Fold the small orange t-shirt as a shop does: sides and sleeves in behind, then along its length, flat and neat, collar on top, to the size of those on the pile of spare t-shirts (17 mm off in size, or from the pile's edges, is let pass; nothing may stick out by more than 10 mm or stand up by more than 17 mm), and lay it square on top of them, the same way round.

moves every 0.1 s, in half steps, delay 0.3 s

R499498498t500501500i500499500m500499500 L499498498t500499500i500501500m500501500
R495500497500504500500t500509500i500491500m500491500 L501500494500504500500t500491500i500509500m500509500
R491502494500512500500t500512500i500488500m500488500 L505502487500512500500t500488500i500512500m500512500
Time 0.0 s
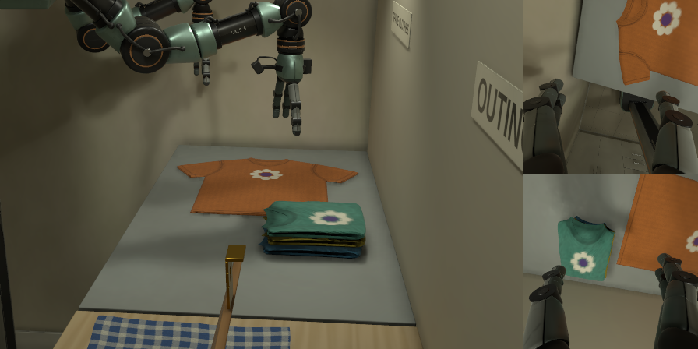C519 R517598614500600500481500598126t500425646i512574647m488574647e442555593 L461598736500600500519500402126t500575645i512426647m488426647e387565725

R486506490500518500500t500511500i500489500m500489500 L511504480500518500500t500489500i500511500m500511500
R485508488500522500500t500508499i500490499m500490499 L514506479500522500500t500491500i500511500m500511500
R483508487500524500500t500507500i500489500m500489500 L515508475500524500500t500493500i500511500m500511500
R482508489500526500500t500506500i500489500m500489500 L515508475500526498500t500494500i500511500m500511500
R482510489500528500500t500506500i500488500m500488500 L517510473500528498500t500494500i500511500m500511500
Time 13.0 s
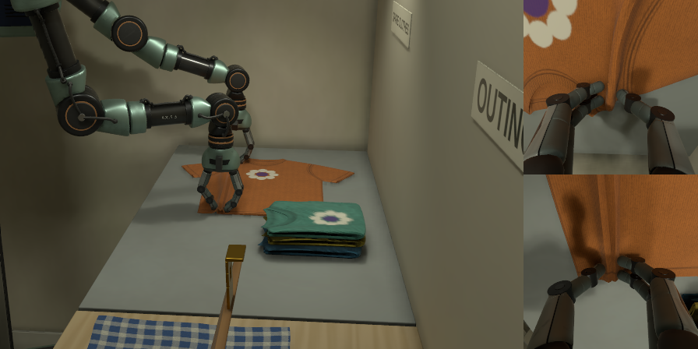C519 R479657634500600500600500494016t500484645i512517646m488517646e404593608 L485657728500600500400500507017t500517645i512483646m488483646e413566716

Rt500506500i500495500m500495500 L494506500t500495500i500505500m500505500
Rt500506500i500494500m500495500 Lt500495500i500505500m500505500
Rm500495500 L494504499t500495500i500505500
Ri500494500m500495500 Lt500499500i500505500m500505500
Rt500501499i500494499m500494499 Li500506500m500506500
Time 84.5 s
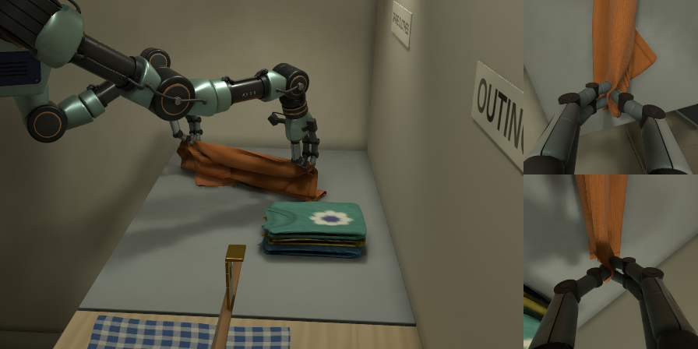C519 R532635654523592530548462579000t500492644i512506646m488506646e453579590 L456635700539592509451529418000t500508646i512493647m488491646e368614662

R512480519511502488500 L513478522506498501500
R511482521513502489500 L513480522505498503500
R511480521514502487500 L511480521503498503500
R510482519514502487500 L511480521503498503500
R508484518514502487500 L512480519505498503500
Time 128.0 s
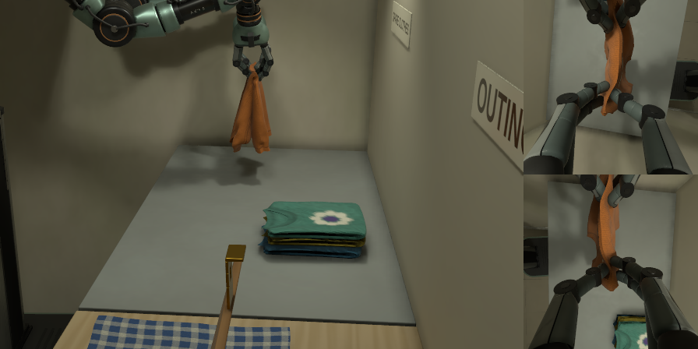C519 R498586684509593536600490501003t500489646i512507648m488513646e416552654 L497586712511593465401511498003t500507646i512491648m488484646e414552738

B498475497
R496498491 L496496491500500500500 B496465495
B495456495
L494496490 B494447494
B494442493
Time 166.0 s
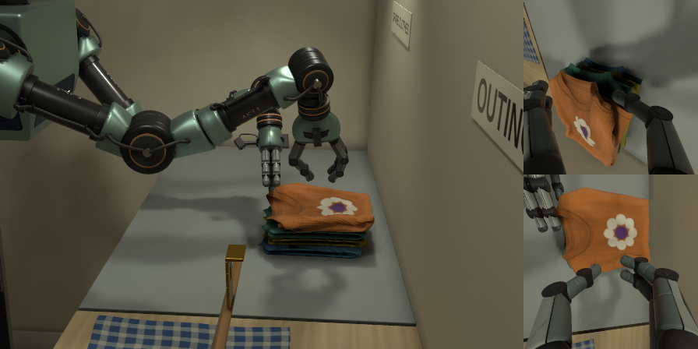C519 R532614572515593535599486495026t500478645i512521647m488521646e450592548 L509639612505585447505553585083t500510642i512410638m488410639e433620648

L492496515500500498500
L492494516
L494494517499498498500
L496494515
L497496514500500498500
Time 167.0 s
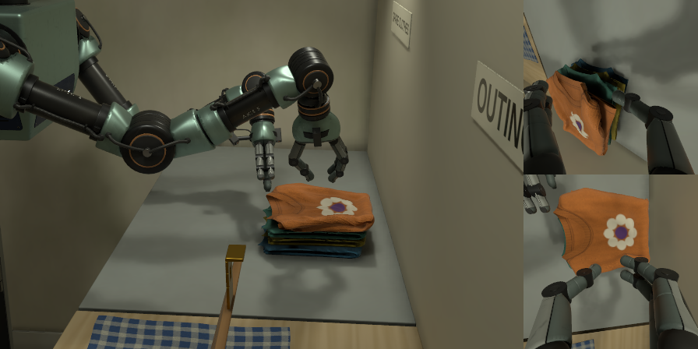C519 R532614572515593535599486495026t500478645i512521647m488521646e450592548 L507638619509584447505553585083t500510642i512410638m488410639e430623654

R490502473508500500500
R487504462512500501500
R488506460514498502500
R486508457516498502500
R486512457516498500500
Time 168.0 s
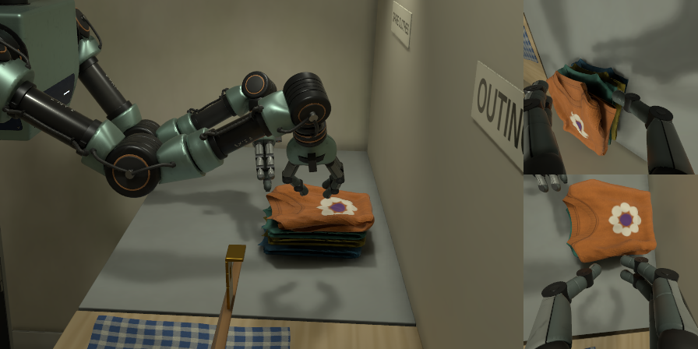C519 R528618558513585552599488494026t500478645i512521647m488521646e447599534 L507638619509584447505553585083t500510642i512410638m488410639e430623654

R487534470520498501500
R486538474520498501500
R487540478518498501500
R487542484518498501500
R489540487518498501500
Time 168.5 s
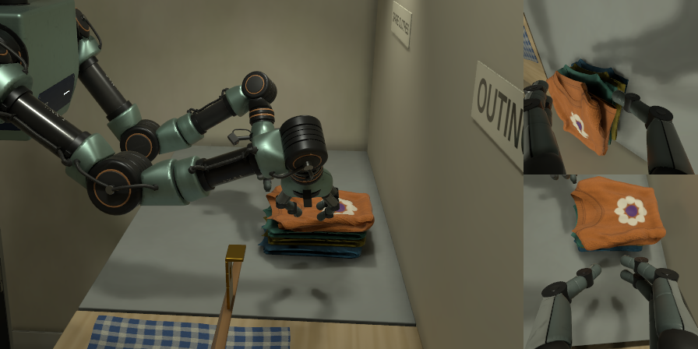C519 R525627549511574567599490494026t500478645i512521647m488521646e442603523 L507638619509584447505553585083t500510642i512410638m488410639e430623654

R490540491516498500500
R489538493514500502500
R492534498512500501500
R492528498510498501500
R494516500
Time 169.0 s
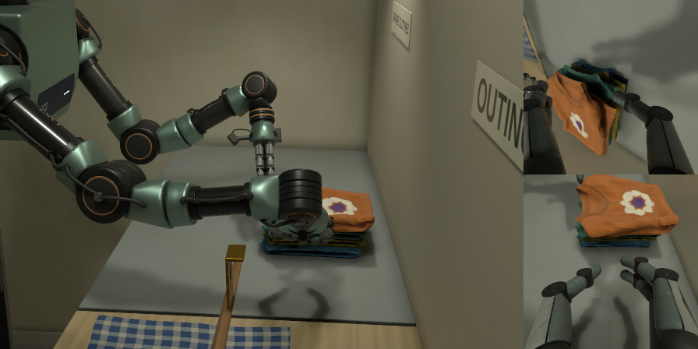C519 R523638545509562578600492494026t500478645i512521647m488521646e439605518 L507638619509584447505552585083t500510642i512410638m488410639e430623654

hold
R498498501
hold
hold
hold
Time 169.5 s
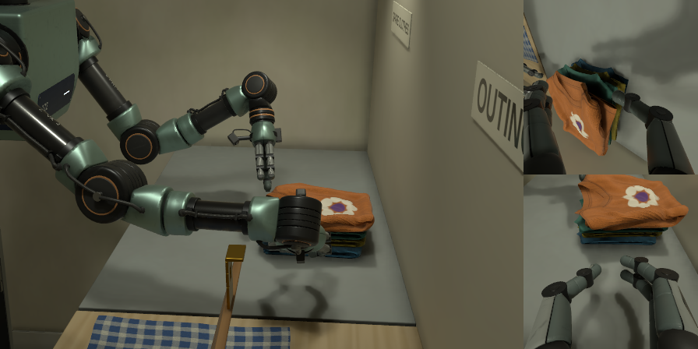C519 R522643545508557581600493495026t500478645i512521647m488521646e439604517 L507638619509584447505552585083t500510642i512410638m488410639e430623654

hold
R499496504
hold
hold
hold
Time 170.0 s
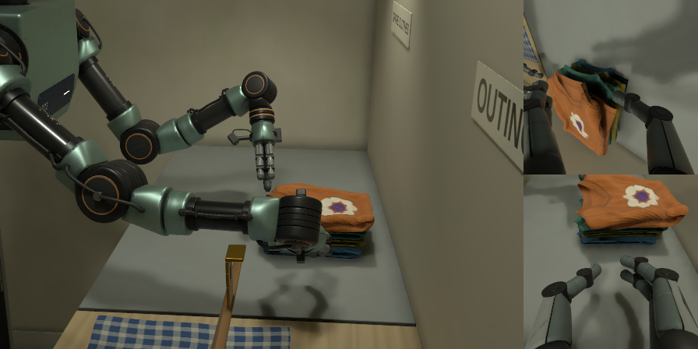C519 R522643545508558581600493495026t500478645i512521647m488521646e439604517 L507638619509584447505552585083t500510642i512410638m488410639e430623654

L503500505
L506500508500500502500
L510500509
L512502509500502502500
L514502510500502502500
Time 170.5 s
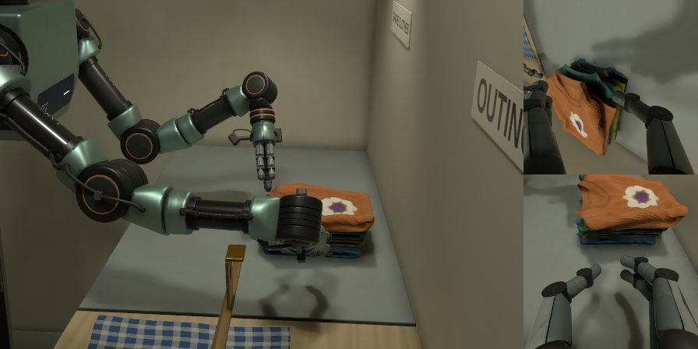C519 R522643545508558581600493495026t500478645i512521647m488521646e440604517 L507638619509585447505552585083t500510642i512410638m488410639e430623654

L514502510501502504500
L514502510501502504500
L515502508501502504500
L515504504499502504500
L516504500500502502500
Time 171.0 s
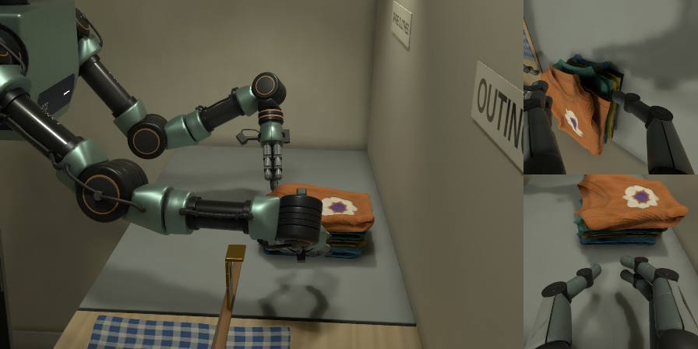C519 R522643545508558581600493495026t500478645i512521647m488521646e440604517 L511639622506585447505553585083t500510642i512410638m488410639e434621656

L516504500501502502500
L517502498501504504500
L517502498
L515504500499502504500
L512502501501502504500
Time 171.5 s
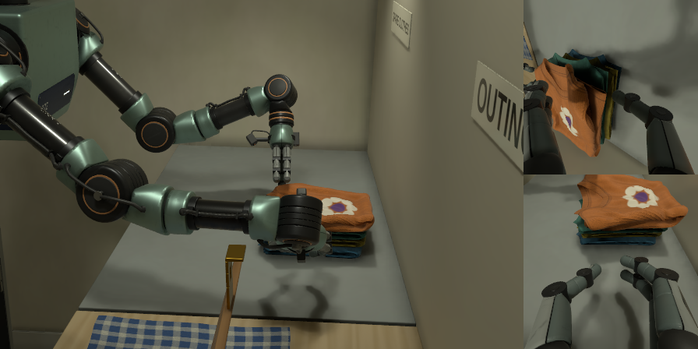C519 R522643545508558581600493495026t500478645i512521647m488521646e440604517 L516641622501585447505552585083t500510642i512410638m488410639e439616657

L509500498
L506498493
L502500490
L501498488
L500498485
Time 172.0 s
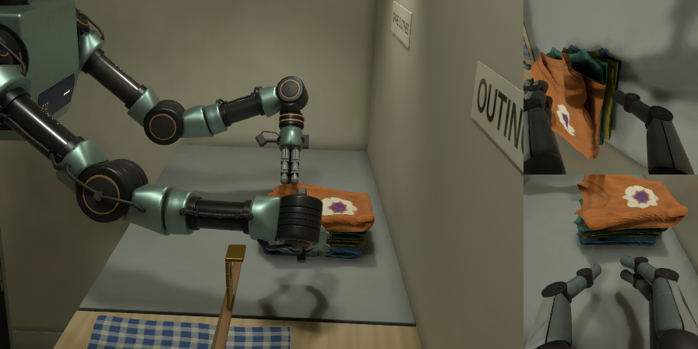C519 R522643545508558581600493495026t500478645i512521647m488521646e440604517 L520642622497585448505553585083t500510642i512410638m488410639e444611656

L499496487
L499496489
L497498489
L496498491
L496498491
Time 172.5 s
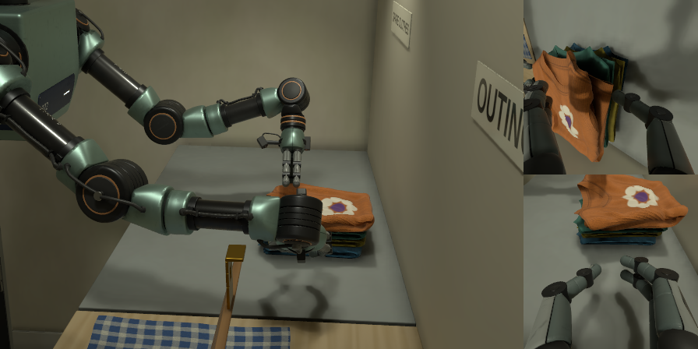C519 R522643545508558581600493495026t500478645i512521647m488521646e440604517 L520642619497585448505552585083t500510642i512410638m488410639e444611654

L498498491
L498498491
L498498493
L496496493
L496496493
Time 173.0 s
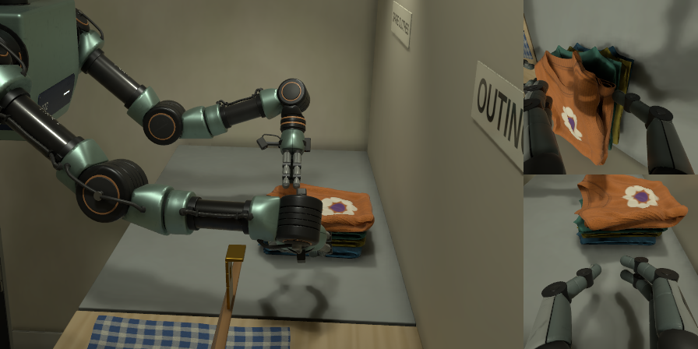C519 R522643545508558581600493495026t500478645i512521647m488521646e440604517 L520642616497585448505552585083t500510642i512410638m488410639e444611652

hold
Lt500499499
hold
Lt500498499
Lt500498499
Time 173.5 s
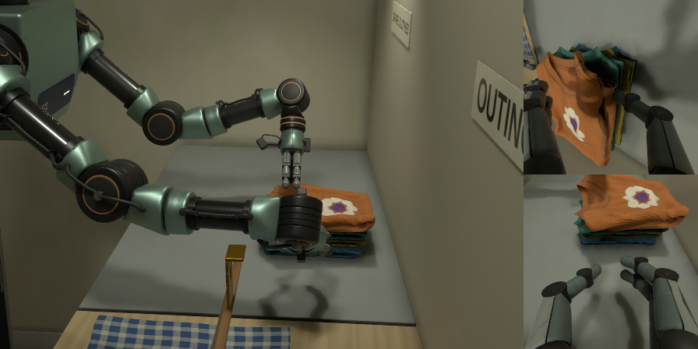C519 R522643545508558581600493495026t500478645i512521647m488521646e440604517 L520642614497585448505552585083t500511642i512410638m488410639e444610651

hold
L496494499
L497492497t500501500
L497492497t500502501
L499492498t500502502
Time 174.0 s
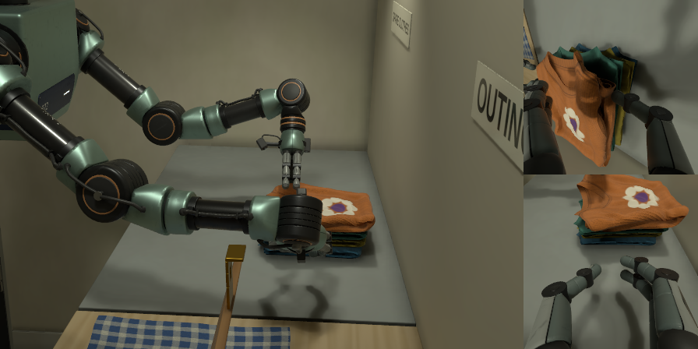C519 R522643545508558581600493495026t500478645i512521647m488521646e440604517 L520642614497585448505552585082t500509640i512410638m488410639e444610651

L499492498
L497492495t500501501
L498494493
L498496493
L498496493
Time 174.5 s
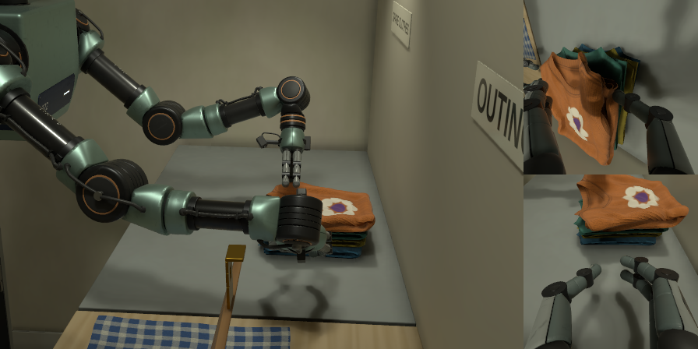C519 R522643545508558581600493495026t500478645i512521647m488521646e440604517 L520640613497585448505552585083t500511642i512410638m488410639e444610650

L498498493
L498498493
L498498493
L496498493
L495500495
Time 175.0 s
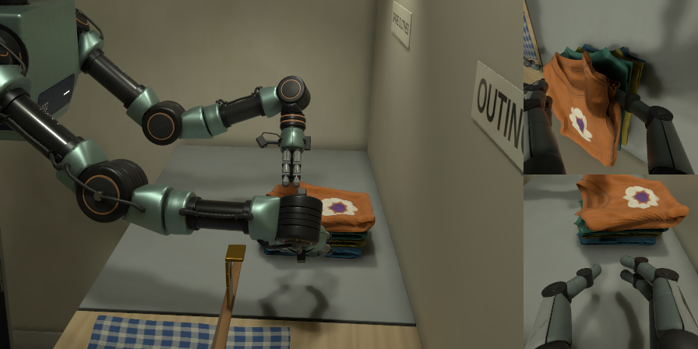C519 R522643545508558581600493495026t500478645i512521647m488521646e440604517 L520640611497585448505552585084t500511642i512410638m488410639e444610649

L497500497
hold
L498498500
hold
hold
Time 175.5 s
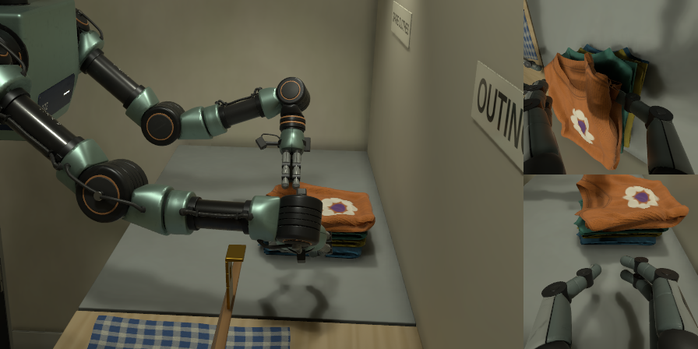C519 R522643545508558581600493495026t500478645i512521647m488521646e440604517 L520640609497585448505552585084t500511642i512410638m488410639e444610648

L497498505
L498498508
L497498512
L499496512
L498496514
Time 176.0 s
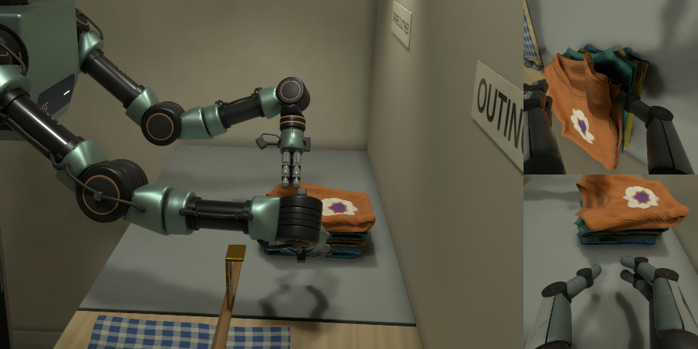C519 R522643545508558581600493495026t500478645i512521647m488521646e440604517 L520640610497585448505552585084t500511642i512410638m488410639e444610648

L498496514
L496498515
L498498516
L498496516
L498494516
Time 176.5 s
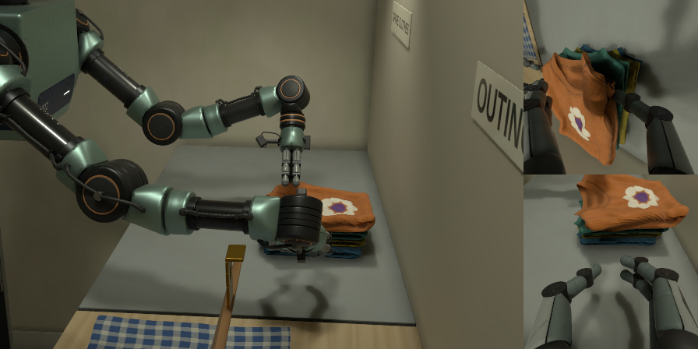C519 R522643545508558581600493495026t500478645i512521647m488521646e440604517 L520640613497585448505552585084t500511642i512410638m488410639e444610650

L497496518
L497496518
L497496518
L498496516
L498496516
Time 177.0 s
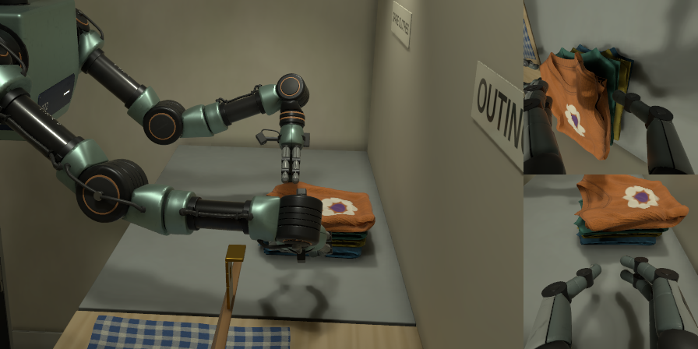C519 R522643545508558581600493495026t500478645i512521647m488521646e440604517 L520639616497585448505552585084t500511642i512410638m488410639e444610653

L498494516
L498494516
L497496514
L497496512
L498496510
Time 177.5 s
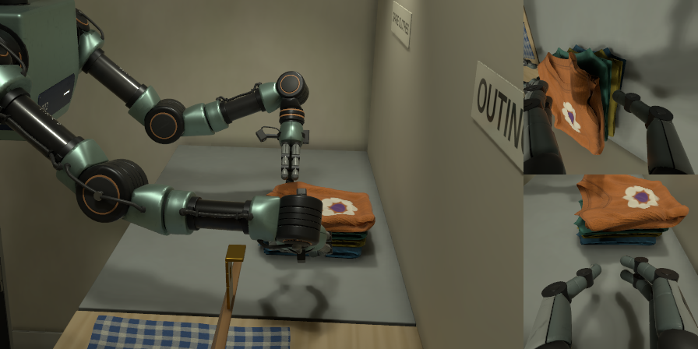C519 R522643545508558581600493495026t500478645i512521647m488521646e440604517 L520639621497585448505552585084t500511642i512410638m488410639e444611655

hold
hold
hold
L498492500
L498486500
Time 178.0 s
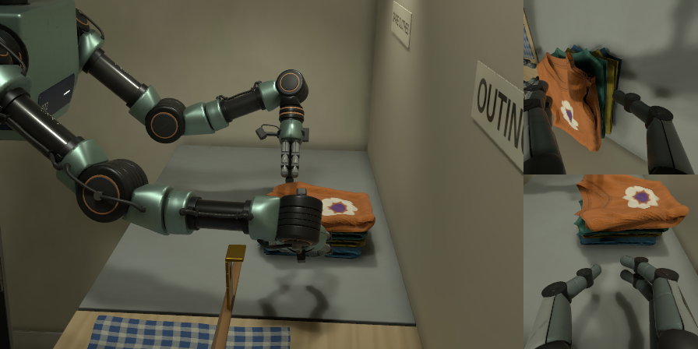C519 R522643545508558581600493495026t500478645i512521647m488521646e440604517 L520638623497585448505552585084t500511642i512410638m488410639e444611657

L499482498
L499482496
L500482494
L500480494
L500480494
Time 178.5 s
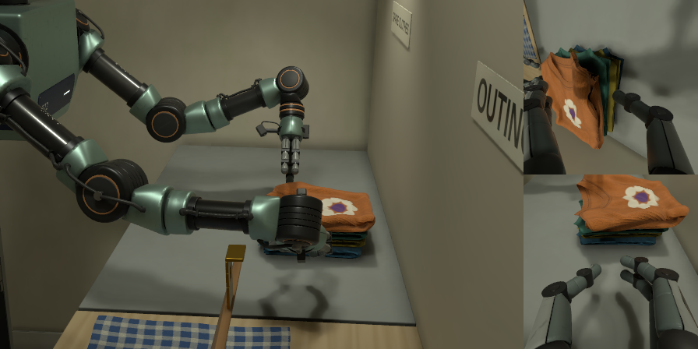C519 R522643545508558581600493495026t500478645i512521647m488521646e440604517 L520636623497585448505552585084t500511642i512410638m488410639e445610657

L500482492
L499484489
L499484487
L500484484
L501486482
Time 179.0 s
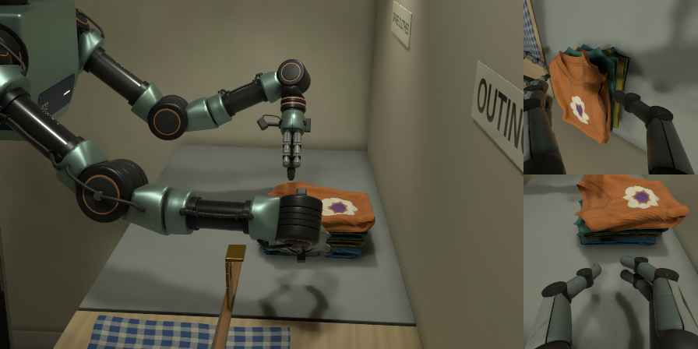C519 R522643545508558581600493495026t500478645i512521647m488521646e440604517 L520632621497585448505552585084t500511642i512410638m488410639e446608656

L500486477
L500488475
L500490475
L500494475
L501496473
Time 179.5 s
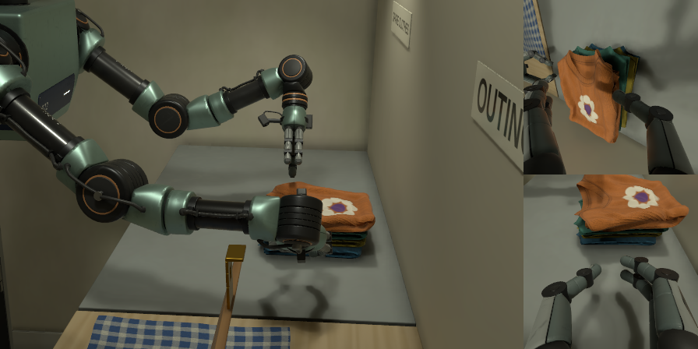C519 R522643545508558581600493495026t500478645i512521647m488521646e440604517 L521628616497585448505552585084t500511642i512410638m488410639e448606652

L501500473
L499502473
L498504475
L499504481
L499508487
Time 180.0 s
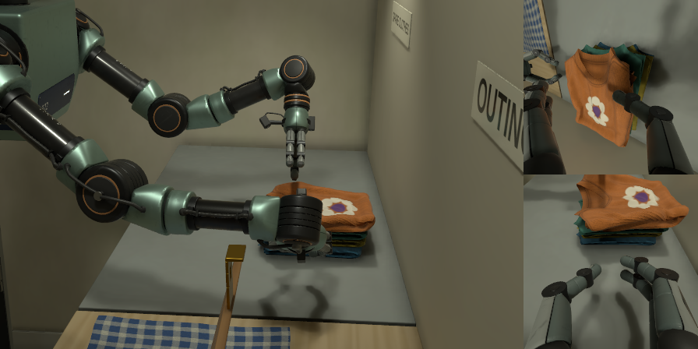C519 R522643545508558581600493495026t500478645i512521647m488521646e440604517 L522628609497585448505552585084t500511642i512410638m488410639e448605647

L498514493
L497520497
L498520500
L498520500
L498520501
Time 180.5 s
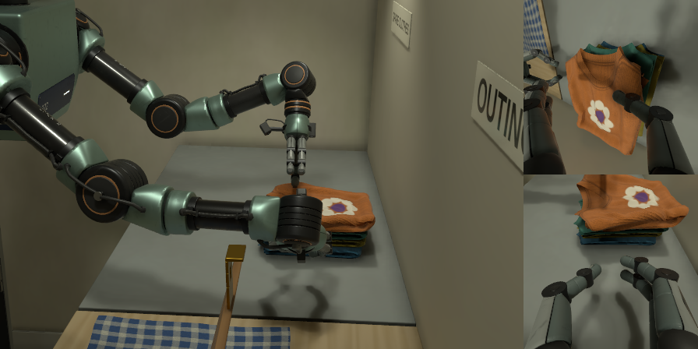C519 R522643545508558581600493495026t500478645i512521647m488521646e440604517 L522631604497585448505552585084t500511642i512410638m488410639e448604644

L498518501
L498514501
L498514501
L498512501
L498512501
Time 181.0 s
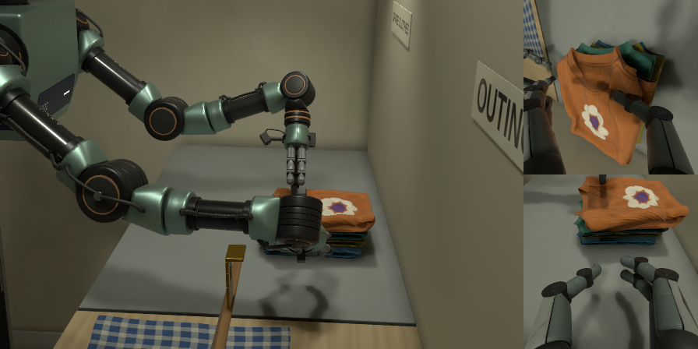C519 R522643545508558581600493495026t500478645i512521647m488521646e440604517 L522636604497585448505552585084t500511642i512410638m488410639e447606644

hold
hold
hold
hold
hold
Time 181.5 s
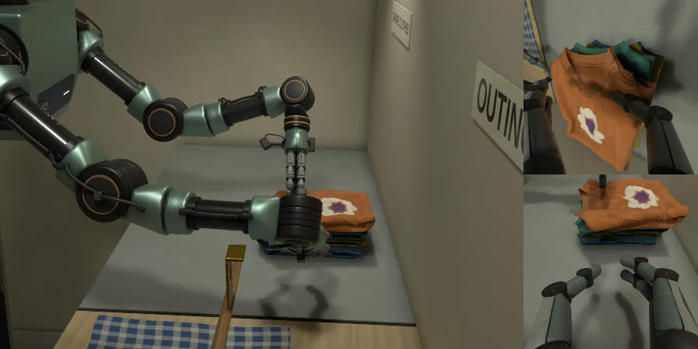C519 R522643545508558581600493495026t500478645i512521647m488521646e440604517 L522639604497585448505552585082t500509641i512410638m488410639e446607645

L498494501
L498488501t500502501
L498482501
L498480500
L498476501
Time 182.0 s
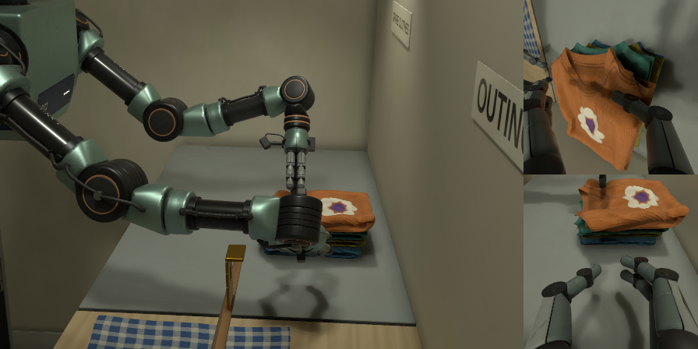C519 R522643545508558581600493495026t500478645i512521647m488521646e440604517 L522638604497585448505552585082t500509641i512410638m488410639e446607645

L499476504
L502476507
L503476511
L504476516
L508478518
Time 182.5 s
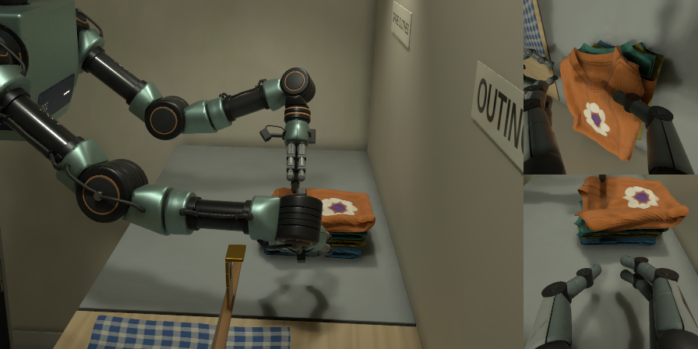C519 R522643545508558581600493495026t500478645i512521647m488521646e440604517 L522633605497585448505552585084t500511642i512410638m488410639e447606645

L509484521
L509488521
L507490520
L505494520
L505496520
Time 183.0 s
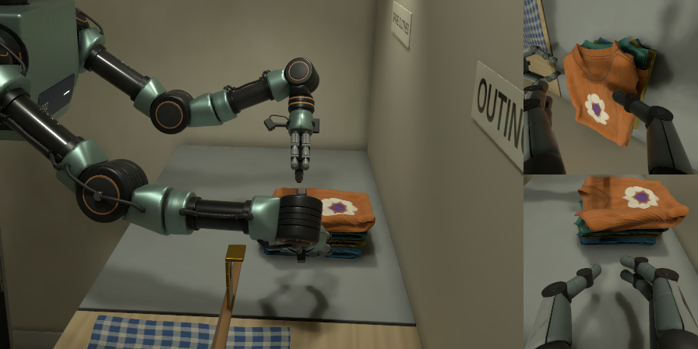C519 R522643545508558581600493495026t500478645i512521647m488521646e440604517 L524629608497585448505552585084t500511642i512410638m488410639e450602647

L507496520
L506496518
L504496516
hold
hold
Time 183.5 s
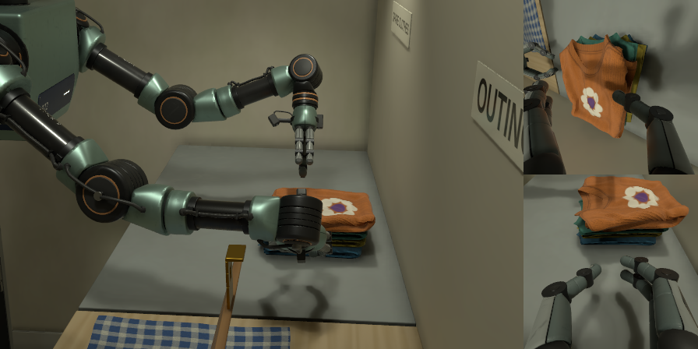C519 R522643545508558581600493495026t500478645i512521647m488521646e440604517 L527627613497585448505552585084t500511642i512410638m488410639e452600651

hold
R499496506501500496500t500496500i500504500m500504500
R497494512500498492500
R497492518501496490500
R496490522501494490500
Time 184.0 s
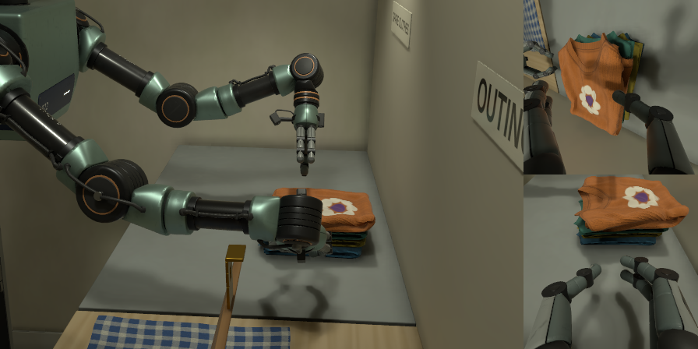C519 R522643545509558581600493495026t500478645i512521647m488521646e440604517 L527627615497585448505552585084t500511642i512410638m488410639e452599652

R498488524499494487500
R498490524499494487500
R498492524500494485500
R498492524502492486500
R497492526502492486500
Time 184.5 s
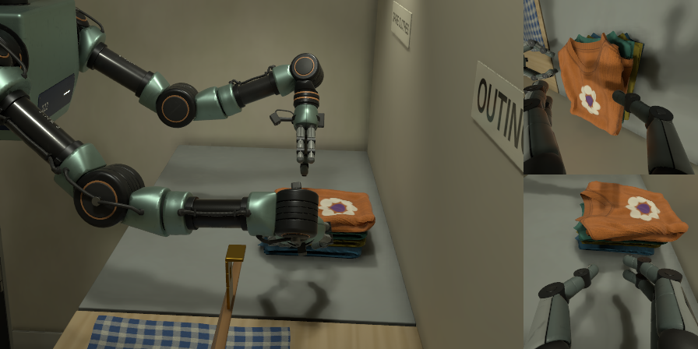C519 R522641550511557582599483499034t500474645i512525647m488525646e438607519 L527627615497585448505552585084t500511642i512410638m488410639e452599652

R498492524500494485500
R498494522500494485500
R497494520501494488500
R497494518501496490500
R498496516500496492500
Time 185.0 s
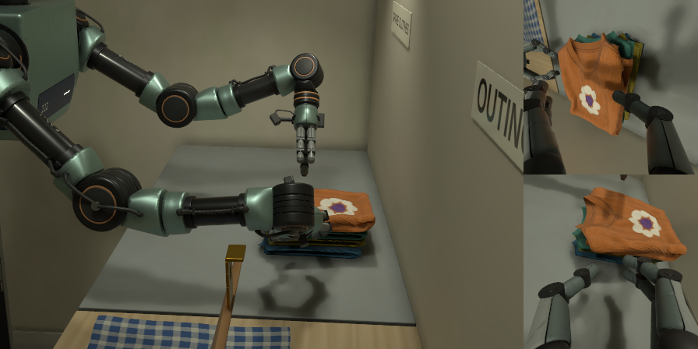C519 R523640556513555582595471505034t500474645i512525647m488525646e436610522 L527627615497585448505552585084t500511642i512410638m488410639e452599652

R499498512
R498498510
R498496508
R498496508
R498498510
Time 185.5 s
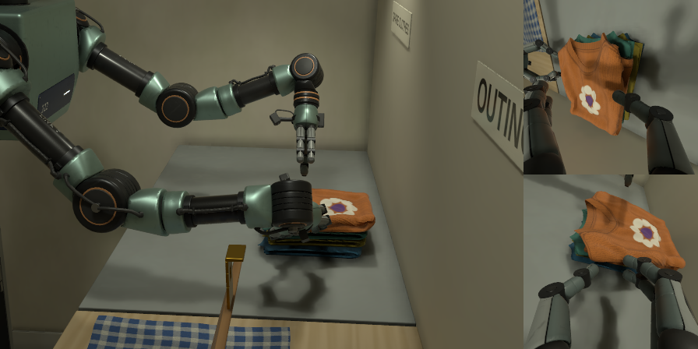C519 R523639560514554583593464508034t500474645i512525647m488525646e436611524 L527627615497585448505552585084t500511642i512410638m488410639e452599652

R497498512
R497498514
R499496512
R499498512
R499498512
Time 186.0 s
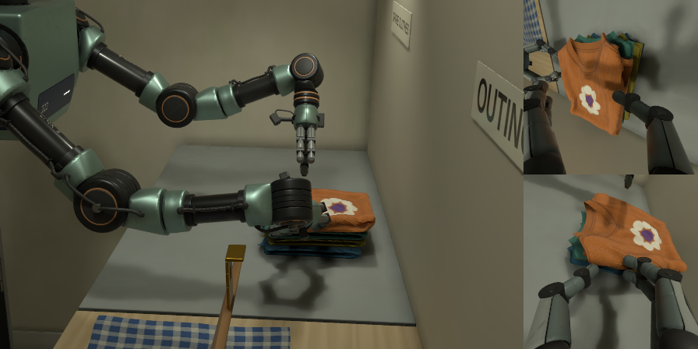C519 R523639563514554583593464508034t500474645i512525647m488525646e436612525 L527627615497585448505552585084t500511642i512410638m488410639e452599652

R497498512
R497496512
R499496512
R499496510
R498496508
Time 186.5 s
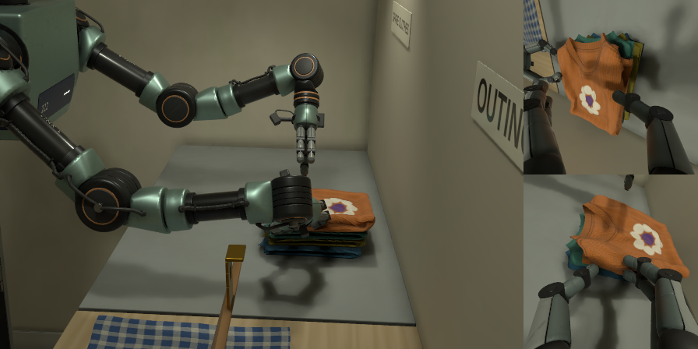C519 R523639566514554583593464508034t500474645i512525647m488525646e436612527 L527627615497585448505552585084t500511642i512410638m488410639e452599652

R498498508
hold
R498498501
hold
hold
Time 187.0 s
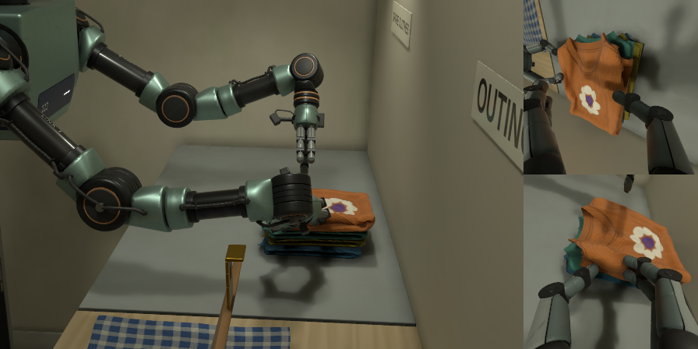C519 R523639568513554583593464508034t500474645i512525647m488525646e436612528 L527627615497585448505552585084t500511642i512410638m488410639e452599652

hold
hold
hold
R498498500
hold
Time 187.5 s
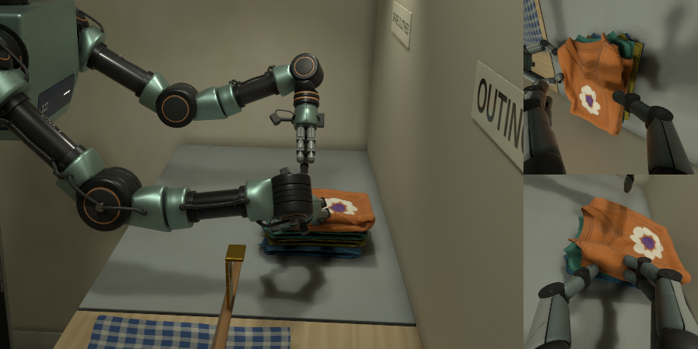C519 R523639568514554583593464508034t500474645i512525647m488525646e436612528 L527627615497585448505552585084t500511642i512410638m488410639e452599652

hold
hold
R497496495496502501500
R497494489493504502500
R498490485491506504500
